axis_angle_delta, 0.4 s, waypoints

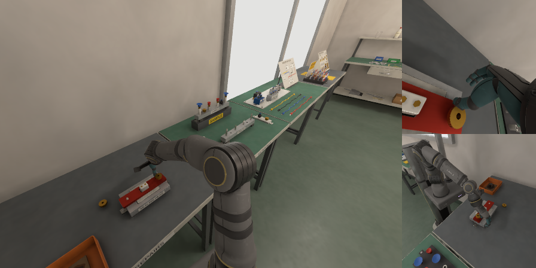R 555 19 69, 0 0 -100, 99 -11 0, 46, tips 19 12 104, 18 71 106, 3 71 105. Base. Camera 14 112 625, 69 -44 -58, -54 -84 0

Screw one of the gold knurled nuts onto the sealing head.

position: -1.8 -1.8 -0.1; rotation: -0.46 -0.37 0.80 0.2; gripper: 4.7; thumb: -1.1 -0.1 0.0; index: 0.0 0.0 0.0; middle: 0.0 0.0 0.0
base: 0.0 0.0 0.0
